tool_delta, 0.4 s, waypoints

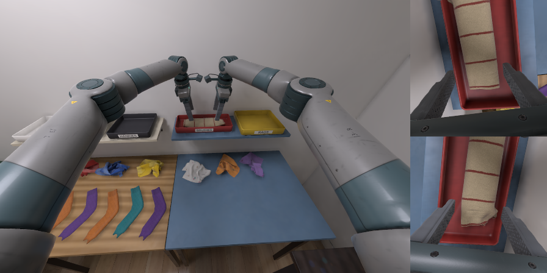R 63 390 685, -15 98 14, -6 -15 99, 83. L -78 389 682, 15 98 14, 5 14 -99, 86. Base. Head 0 39. Camera 824, 0 63 77, 100 0 0

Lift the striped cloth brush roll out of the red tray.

R506502526505502501500 L505500524495502499499 B500500500 E499500
